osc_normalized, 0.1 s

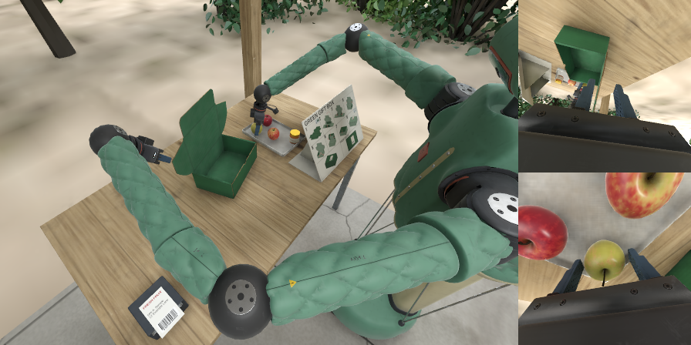R 845 -325 38, 16 8 -98, -42 91 0, 82. L 967 232 281, -4 -59 -81, 100 -2 -3, 35. Base. Camera 451 651 843, 24 -62 -74, -94 -35 -1

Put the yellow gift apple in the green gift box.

[0.000, 0.000, 0.000, 0.000, 0.000, 0.000, -0.43, 0.000, 0.000, 0.000, 0.000, 0.000, 0.000, 0.37, 0.000, 0.000, 0.000]
